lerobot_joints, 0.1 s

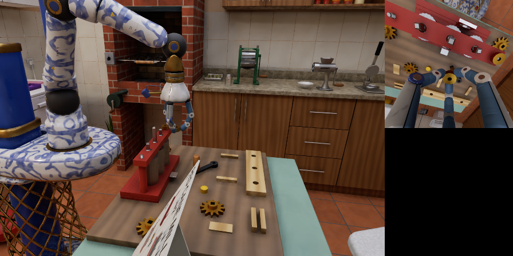R joints 47 22 54 104 -20 63 -67, 482 -25 206, 1 0 -100, 15 99 0, 22, tips 0 -16 146, 17 10 146, -18 11 146. Torso joints 525. Base. Camera 688 -783 496, -18 92 -35, 98 20 1
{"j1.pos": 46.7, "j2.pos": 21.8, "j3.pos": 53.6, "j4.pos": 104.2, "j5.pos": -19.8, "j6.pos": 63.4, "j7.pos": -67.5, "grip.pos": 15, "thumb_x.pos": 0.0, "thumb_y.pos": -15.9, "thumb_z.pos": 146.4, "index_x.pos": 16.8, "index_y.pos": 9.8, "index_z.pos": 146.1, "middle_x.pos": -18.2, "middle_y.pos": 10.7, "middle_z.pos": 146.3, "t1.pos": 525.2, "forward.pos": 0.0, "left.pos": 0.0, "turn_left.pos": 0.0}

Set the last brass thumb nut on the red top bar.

{"j1.pos": 59.6, "j2.pos": 19.3, "j3.pos": 59.6, "j4.pos": 105.2, "j5.pos": -18.3, "j6.pos": 66.1, "j7.pos": -93.6, "grip.pos": 5, "thumb_x.pos": 0.0, "thumb_y.pos": -4.7, "thumb_z.pos": 141.1, "index_x.pos": 4.4, "index_y.pos": 2.2, "index_z.pos": 140.1, "middle_x.pos": -3.9, "middle_y.pos": 2.2, "middle_z.pos": 138.8, "t1.pos": 525.2, "forward.pos": 0.2, "left.pos": -0.1, "turn_left.pos": 0.0}
